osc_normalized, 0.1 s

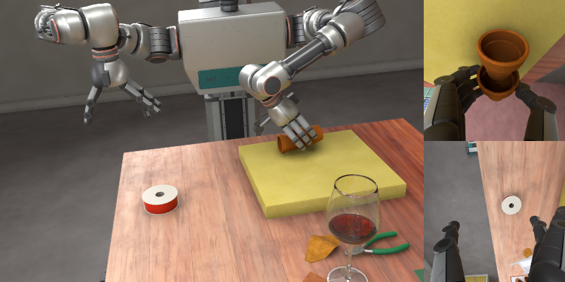R 575 -345 247, 0 0 -100, 0 100 0, 126, tips 0 -76 145, 23 103 129, 0 74 147, -23 103 129. L 476 151 84, -5 58 -82, -100 -8 1, 52, tips 0 40 145, 23 -32 147, 0 -29 147, -23 -23 146. Camera 1636 -146 687, -89 2 -45, 7 99 -8

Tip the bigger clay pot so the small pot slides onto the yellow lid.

[0.000, 0.000, 0.000, 0.000, 0.000, 0.000, -1.00, 0.000, 0.000, 0.000, 0.000, 0.000, 0.000, 0.000, 0.000, 0.000, 0.000, 0.000, 0.000, -0.007, 0.030, 0.003, 0.030, 0.003, 0.000, 0.41, 0.000, 0.000, 0.000, 0.000, 0.000, 0.000, 0.000, 0.000, 0.000, 0.000, 0.000, 0.000]
